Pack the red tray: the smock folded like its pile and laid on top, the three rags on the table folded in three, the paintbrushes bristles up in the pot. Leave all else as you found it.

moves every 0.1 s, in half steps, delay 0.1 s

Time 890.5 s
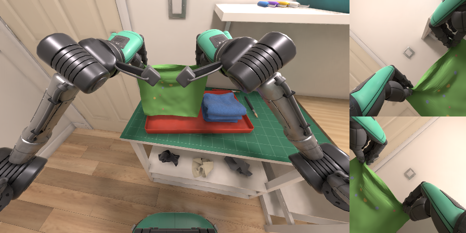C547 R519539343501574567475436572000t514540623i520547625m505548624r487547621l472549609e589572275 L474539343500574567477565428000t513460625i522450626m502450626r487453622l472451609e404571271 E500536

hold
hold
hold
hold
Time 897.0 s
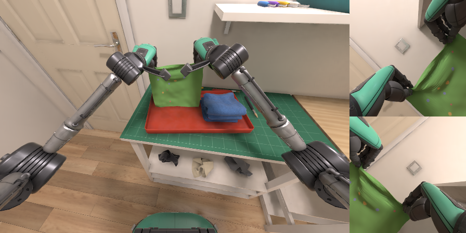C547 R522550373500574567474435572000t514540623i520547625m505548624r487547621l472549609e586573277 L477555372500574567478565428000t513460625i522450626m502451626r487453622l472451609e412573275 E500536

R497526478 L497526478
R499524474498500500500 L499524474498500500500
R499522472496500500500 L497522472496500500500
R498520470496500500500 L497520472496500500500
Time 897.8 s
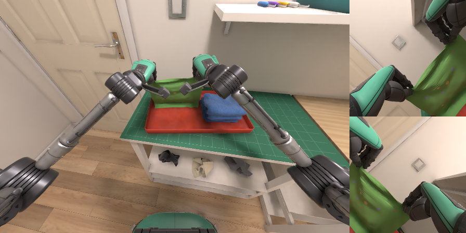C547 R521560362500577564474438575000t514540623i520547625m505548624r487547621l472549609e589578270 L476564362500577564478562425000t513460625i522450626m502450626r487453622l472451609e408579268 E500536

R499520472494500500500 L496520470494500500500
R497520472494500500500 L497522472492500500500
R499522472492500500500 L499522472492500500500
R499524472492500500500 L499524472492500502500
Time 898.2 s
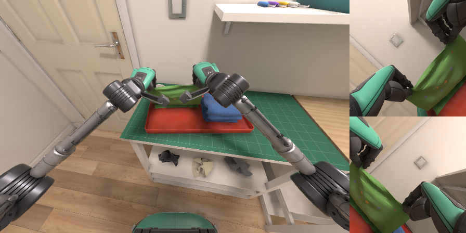C547 R521566355500580560475442578000t514540623i520547625m505548624r487547621l472549609e591581266 L476570355500580559478558422000t513460625i522450626m502450626r487453622l472451609e406581263 E500536

R499524474492500500500 L499522474492500502500
R497522474492500498500e511500489 L499522474492500500500e487500489
R499522474492500498500e511500489 L497522472492500500500
R499520474492500500500 L497522474492500500500
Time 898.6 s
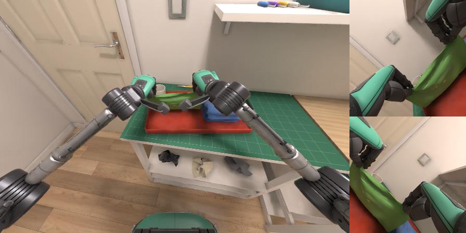C547 R521570350500583556474446580000t514540623i520547625m505548624r487547621l472549609e592581264 L476574350500583556478554419000t513460625i522450626m502450626r487453622l472451609e405581261 E500536

R499514482 L499514484
hold
hold
hold
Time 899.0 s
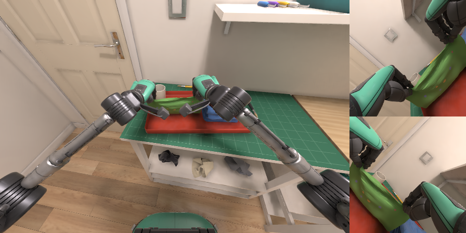C547 R521572347500585553474448582000t514540623i520547625m505548624r487547621l472549609e593582262 L476577347500585553478552417000t513460625i522450626m502450626r487453622l472451609e403582259 E500536

hold
R500500500
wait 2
R500488500502500500500 L500488500502500500500
R500470500506500500500 L500470500506500500500
R500458500508500500500 L500460500508500500500
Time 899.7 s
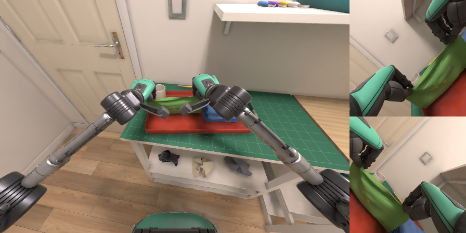C547 R521570347500584555474447581000t514540623i520547625m505548624r487547621l472549609e593582263 L476574347500584555478553418000t513460625i522450626m502450626r487453622l472451609e404581260 E500536

R500458500508500500500 L500458500508500500500
R500460498508500500500 L500460498508500500500
R500460496510500499500 L500460498510500499500
R500458494508500500500 L498460494510500499500
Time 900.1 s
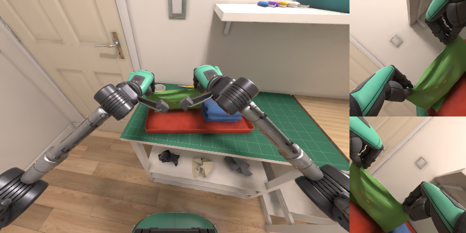C547 R521562347500581559475443578000t514540623i520547625m505548624r487547621l472549609e593581265 L476566347500581559478557421000t513460625i522450626m502450626r487453622l472451609e404580262 E500536

R500460492508500500500 L498458492508500500500
R499460490508500500500 L497460490506500500500
R499460488508500500500 L499460488508500500500
R501460488506500500500 L499460488508500500500e497488510
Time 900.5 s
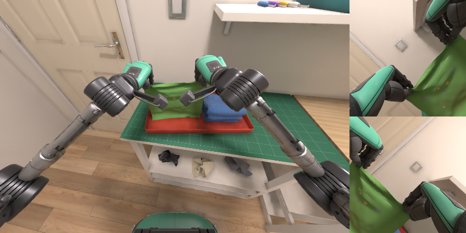C547 R521554346500577564475438574000t514540623i520547625m505548624r487547621l472549609e592579267 L476558345500577564478562425000t513460625i522450626m502450626r487453622l472451609e404579263 E500536

R499460488506500500500 L499460488506500500500
R500470492506500498500e505486510 L499472490504500500500
R500488496 L500488496
hold
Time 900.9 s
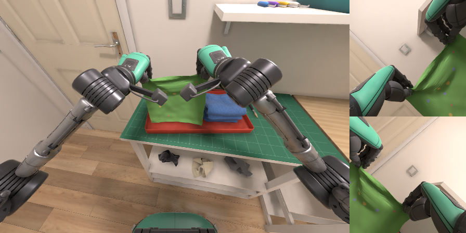C547 R521547344501574567474435572000t514540623i520547625m505548624r487547621l472549609e592577269 L476551344500575567478565427000t513460625i522450626m502450626r487453622l472451609e404577266 E500536

hold
hold
hold
hold
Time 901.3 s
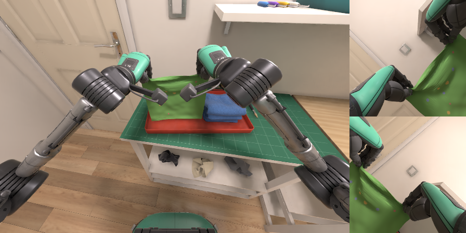C547 R521547344501574567474435572000t514540623i520547625m505548624r487547621l472549609e592577269 L476551344500575567478565427000t513460625i522450626m502450626r487453622l472451609e404577266 E500536

hold
hold
hold
hold
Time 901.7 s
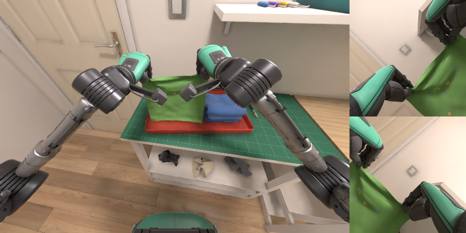C547 R521547344500574567474435572000t514540623i520547625m505548624r487547621l472549609e592577269 L476551344500575567478565427000t513460625i522450626m502450626r487453622l472451609e404577266 E500536

hold
hold
hold
hold
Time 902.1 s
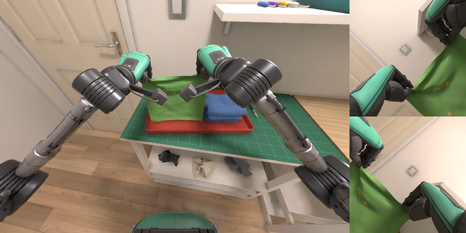C547 R521547344500574567474435572000t514540623i520547625m505548624r487547621l472549609e592577269 L476551344500575567478565427000t513460625i522450626m502450626r487453622l472451609e404577266 E500536

hold
hold
hold
hold
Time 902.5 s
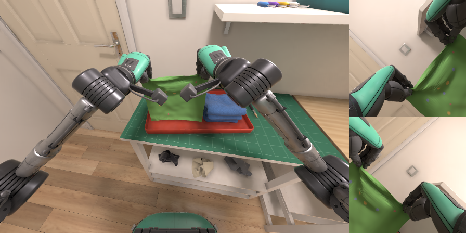C547 R521547344500574567474435572000t514540623i520547625m505548624r487547621l472549609e592577269 L476551344500575567478565427000t513460625i522450626m502450626r487453622l472451609e404577266 E500536

hold
hold
hold
hold
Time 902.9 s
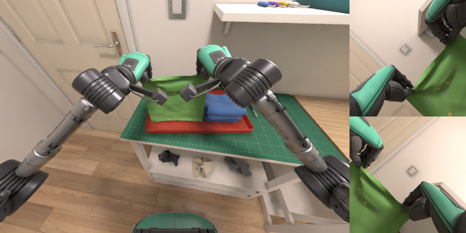C547 R521547344500574567474435572000t514540623i520547625m505548624r487547621l472549609e592577269 L476551344500575567478565427000t513460625i522450626m502450626r487453622l472451609e404577266 E500536

hold
hold
hold
hold
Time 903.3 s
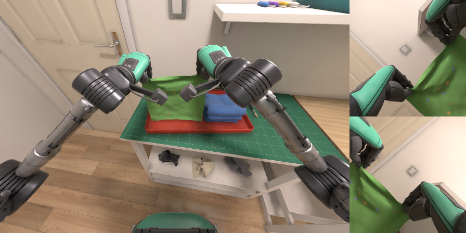C547 R521547344500574567474435572000t514540623i520547625m505548624r487547621l472549609e592577269 L476551344500575567478565427000t513460625i522450626m502450626r487453622l472451609e404577266 E500536

hold
hold
hold
R500510508 L500512508
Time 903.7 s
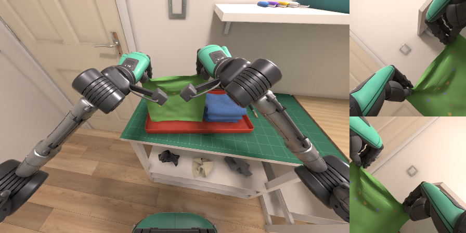C547 R521547344500574567474435572000t514540623i520547625m505548624r487547621l472549609e592577269 L476551344500575567478565427000t513460625i522450626m502450626r487453622l472451609e404577266 E500536

R501522518 L501524518
R503528524 L501528524
R503526526 L501524526
R503522528498498502500 L501522528
